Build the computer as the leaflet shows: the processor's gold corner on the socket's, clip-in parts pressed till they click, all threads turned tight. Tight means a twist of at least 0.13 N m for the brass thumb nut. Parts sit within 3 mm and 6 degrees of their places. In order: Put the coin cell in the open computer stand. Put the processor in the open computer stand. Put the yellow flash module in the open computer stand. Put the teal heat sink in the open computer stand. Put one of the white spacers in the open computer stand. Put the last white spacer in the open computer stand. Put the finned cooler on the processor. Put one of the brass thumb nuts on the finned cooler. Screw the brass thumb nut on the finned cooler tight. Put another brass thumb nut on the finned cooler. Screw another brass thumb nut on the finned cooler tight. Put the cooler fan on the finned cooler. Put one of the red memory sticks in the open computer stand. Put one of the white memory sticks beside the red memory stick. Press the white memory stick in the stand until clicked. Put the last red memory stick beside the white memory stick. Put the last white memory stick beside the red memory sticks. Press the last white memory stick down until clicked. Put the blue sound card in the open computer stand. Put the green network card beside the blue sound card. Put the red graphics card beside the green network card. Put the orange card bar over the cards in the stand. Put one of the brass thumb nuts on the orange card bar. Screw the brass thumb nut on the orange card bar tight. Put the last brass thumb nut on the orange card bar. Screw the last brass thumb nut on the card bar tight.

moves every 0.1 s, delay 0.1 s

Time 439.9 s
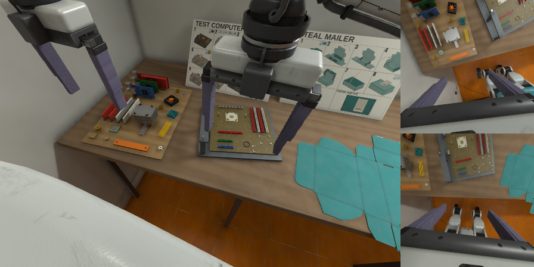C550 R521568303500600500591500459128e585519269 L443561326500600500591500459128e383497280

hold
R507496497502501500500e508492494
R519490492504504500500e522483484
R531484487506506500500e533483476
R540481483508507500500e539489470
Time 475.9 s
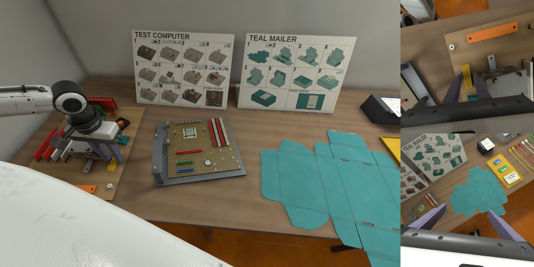C550 R580538277515591540570519431128e625511212 L426631327500600499401500513036e372536283

hold
L500499500500500500464
hold
hold
hold
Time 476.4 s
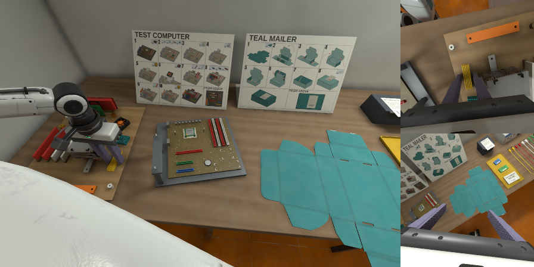C550 R580538277515591540570519431128e625511212 L426630327500600499401500513021e372535283

hold
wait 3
L500498500
L500487500
L500478500
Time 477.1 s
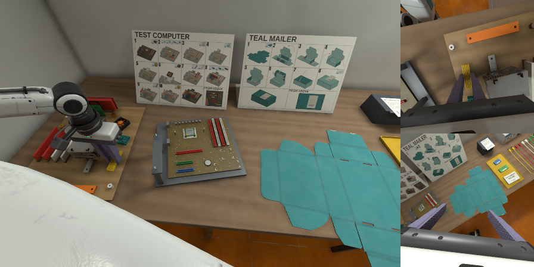C550 R580538277515591540570518431128e625511212 L426628327500600500401500513021e372535282

L500483500
hold
hold
hold
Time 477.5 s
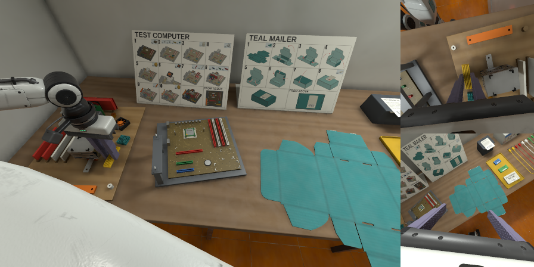C550 R580538277515591540570519431128e625511212 L426624327500600499401500513021e371534281

L502485499500499500500
L505470499500497500500
L513462499500492500500
L522462499500488500500
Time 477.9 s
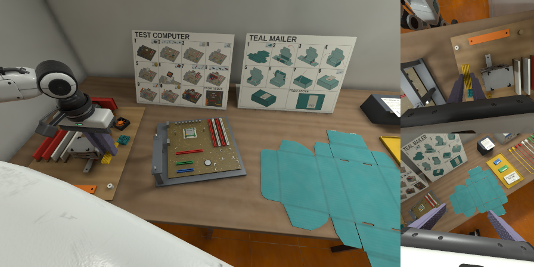C550 R580538277515591540570519431128e625511212 L429613327500600500400500507021e371533280

L530468498500484500500
L535476498500482500500
L537483498499480499500
L539488498499479499500e520510533
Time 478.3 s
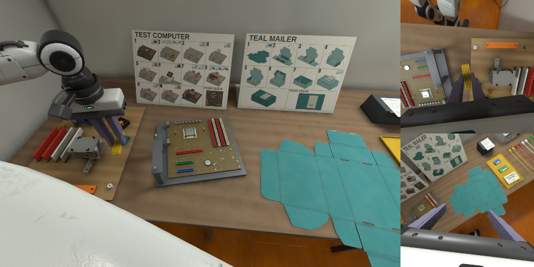C550 R580538277515591540570518431128e625511212 L443602326500600500402500481021e376538291

L543492497500477500500e527509537
L547493497500474500500
L551496496500472499500
L555498497500470499500
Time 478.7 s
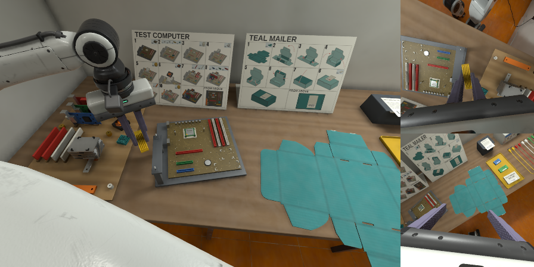C550 R580538277515591540570518431128e625511212 L463599324501600500416500446021e390542307

L556500497500469500500
L557501497500469500500
L555501496500470499500
L552502496500471499500
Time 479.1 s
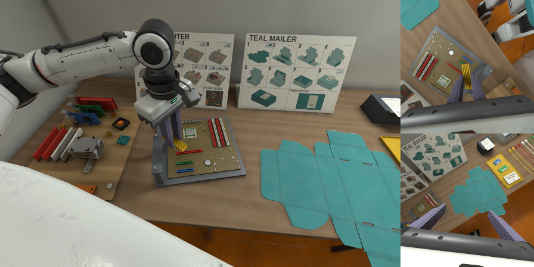C550 R580538277515591540570518431128e625511212 L487599323500600500448500414021e414547321

L548505497500473499500e547503514
L545508498501475499500
L540510498501478499500
L535512498500481499500
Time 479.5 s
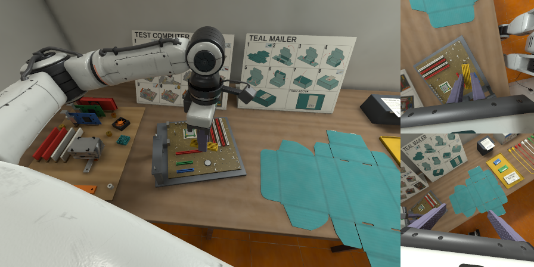C550 R580539277515591540570518431128e625511212 L505602321500600501480501402021e429548325

L532517498500483499500
L530523498500484499500
L525529498500486500500
L518532499500490500500
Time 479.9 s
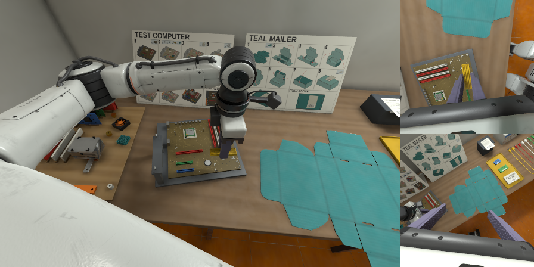C550 R580539277515591540570518431128e625511212 L520612320500600500508500400021e446555325

L510531500500495499500
L504526500501498499500
L501515500
hold
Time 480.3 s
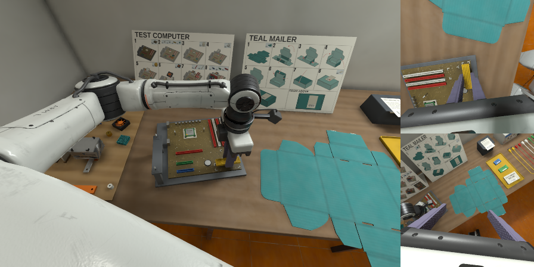C550 R580539277515591540570518431128e625511212 L523623320500600501513501401021e448560323

hold
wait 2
L500504500499500500500
L500508500
L500509500
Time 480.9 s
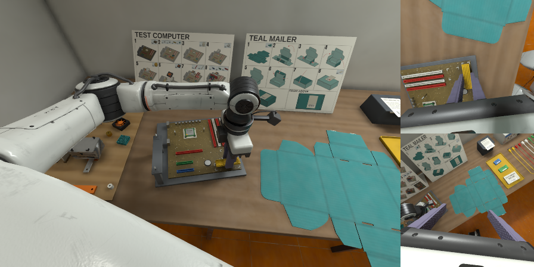C550 R580539277515591540570519431128e625511212 L523623320500600500513500401021e447560323

L500507500
L500507500
L500506500
L500504500
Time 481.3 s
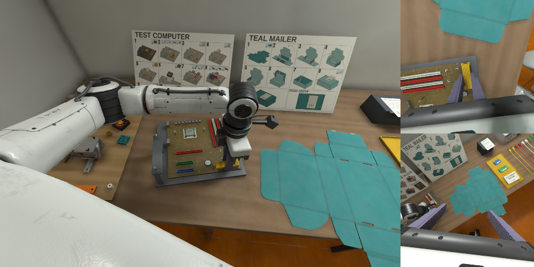C550 R580539277515591540570519431128e625511212 L522627320500600500513500401021e447562323

hold
L500500500
hold
L500501500
L500503500
L500506500
L500510500
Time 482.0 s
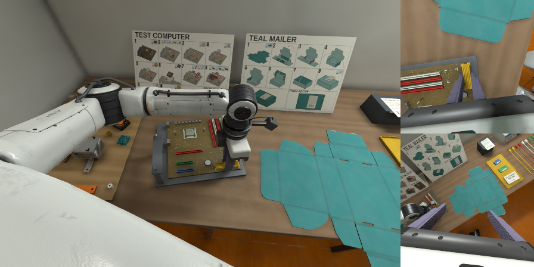C550 R580539277515591540570519431128e625511212 L523628320500600500513500401021e447562323

L500513500
L500516500
L500518500
hold
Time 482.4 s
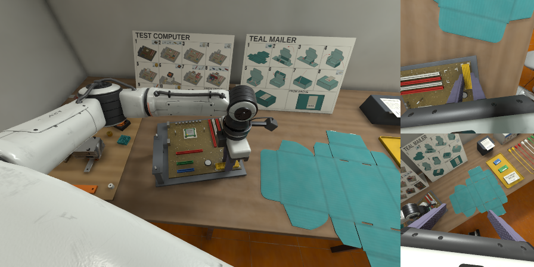C549 R580539277515591540570519431128e626511212 L523628321500600500513500401021e448563323

hold
L500513500e500502500
L500508500
L500503500
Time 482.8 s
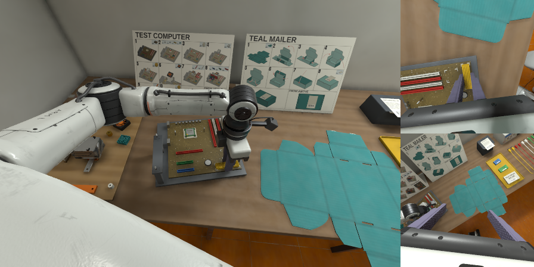C550 R580538277515591540570519431128e625511212 L523628320500600500513500401021e447562323

L500498500
L500497500
hold
hold
hold
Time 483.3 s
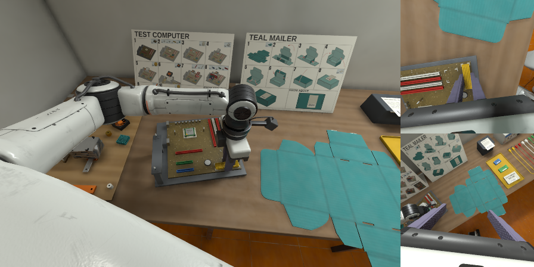C550 R580538277515591540570519431128e625511212 L522628320500600500513500401021e447561323

L500497500500500501510
L500497500500500501508
hold
hold
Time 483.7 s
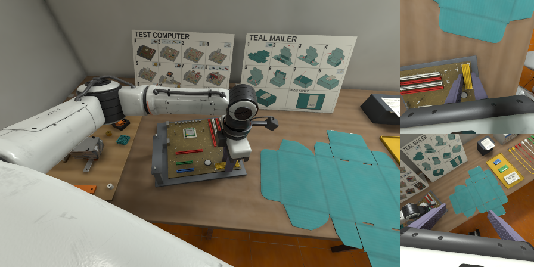C550 R580538277515591540570519431128e625511212 L523627320500600500513500401029e447561323

L499497502
L499486500
L497470501500499500500
L490460503500496500500
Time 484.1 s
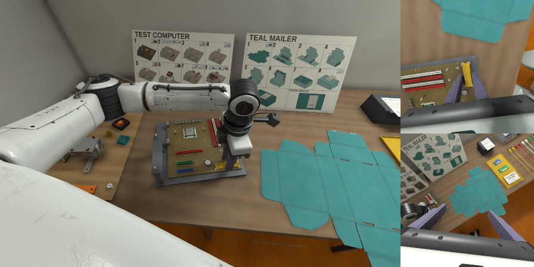C550 R580538277515591540570519431128e625511212 L522620320500600500513500401029e447558324

L481458505499493500500
L473463508499490500500
L468471510500488500519e471484502
L465480510500487501500e466480501
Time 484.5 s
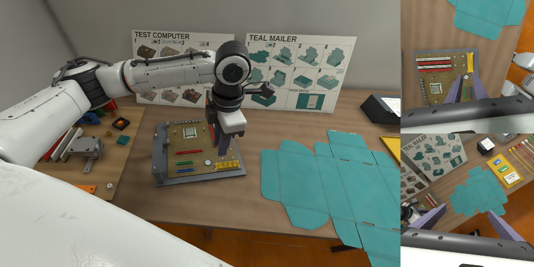C550 R580538277515591540570519431128e625511212 L513606323500600500525500403029e441553325

L462485510500486501500e464479499
L458490511499485501500
L455492513499484500500
L450496515499482500500
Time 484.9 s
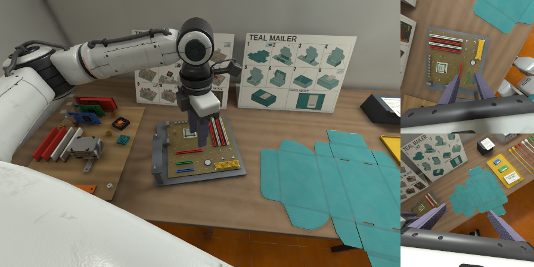C550 R580538277515591540570519431128e625511212 L493599329500600500548500412048e419545323

L446499516500480501500
L445500516500480501500
L444500516500480501500
L444501516500480500500
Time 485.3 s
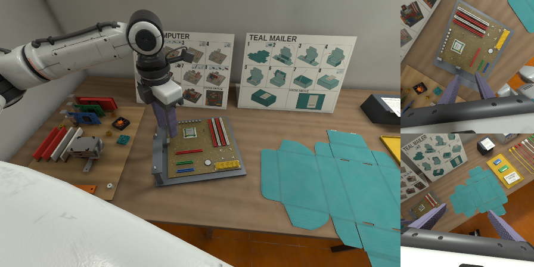C550 R580538277515591540570519431128e625511212 L470599336500600500572500431048e399544314

L446502515500480500500
L451504515500481501500e470489474
L455507513500483501500e477491477
L460509512500485501500e481497479
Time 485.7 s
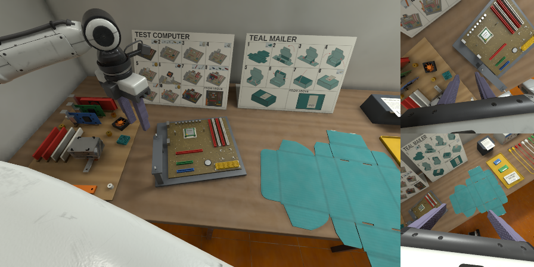C550 R580538277515591540570519431128e625511212 L448601343500600500589500454048e385540302

L463512511500487501500
L466517510500488500500
L469522509500489500500
L475528507500491501500
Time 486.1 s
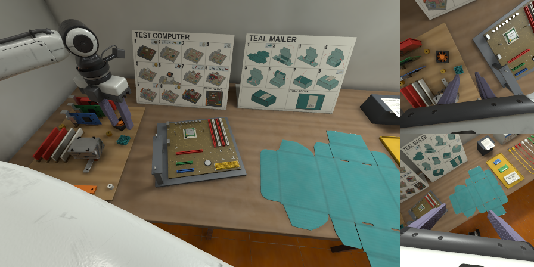C550 R580539277515591540570519431128e625511212 L433608347500600499596499471048e379540295

L481533506501493501500
L489532503501496500500
L495527501
L499516500
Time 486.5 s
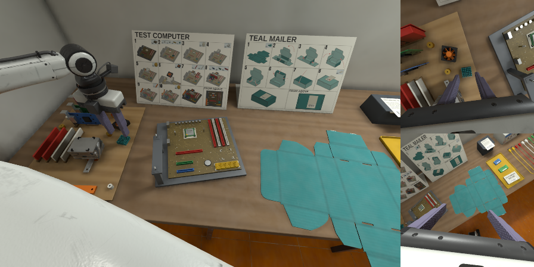C550 R580539277515591540570519431128e625511212 L427621348500600499598500478048e378541293

hold
L500500500
hold
L500501500
L500508502
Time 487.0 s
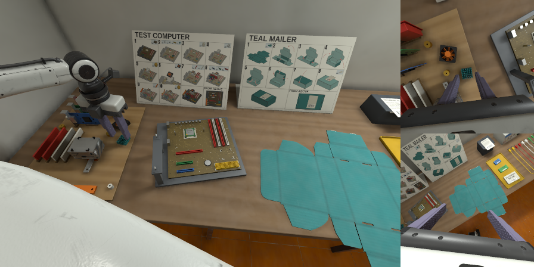C550 R580539277515591540570519431128e625511212 L427623349500600500597500478048e378541293

L501514503
L501516502
L500514500
L500508500
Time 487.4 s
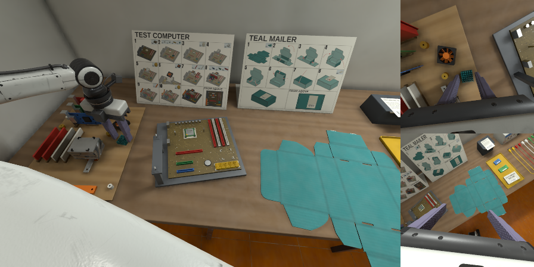C550 R580539277515591540570519431128e625511212 L427628349500600500597500478048e379543294

hold
hold
L500500500500499500460
L500500500500499500460
L500500500500500500460
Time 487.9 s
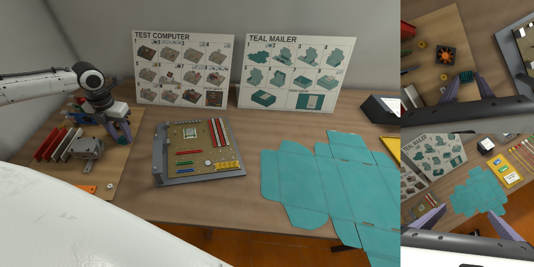C550 R580539277515591540570519431128e625511212 L427630349500600500598500479048e379543295

hold
hold
L500500500500500500465
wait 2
L500498500
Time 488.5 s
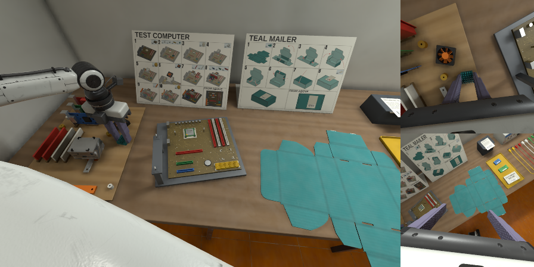C550 R580539277515591540570519431128e625511212 L427630349500600500598500478034e379543295

L500487500
L500477500
L500483500
L500494500
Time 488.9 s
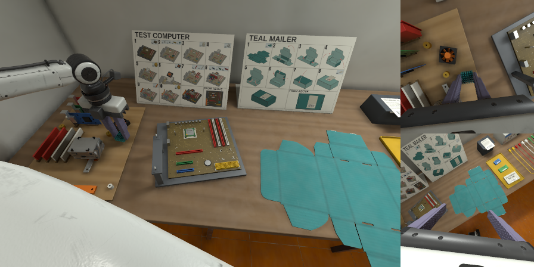C550 R580539277515591540570519431128e625511212 L427623349500600500598500478034e379542294

hold
hold
L502485499
L505470499
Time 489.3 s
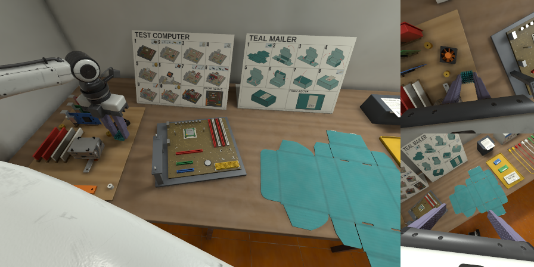C550 R580539277515591540570519431128e625511212 L427622349500600500598500478034e379542294

L513462498500499500500
L523462496500497500500
L530468494500497500500
L534476493499497500500
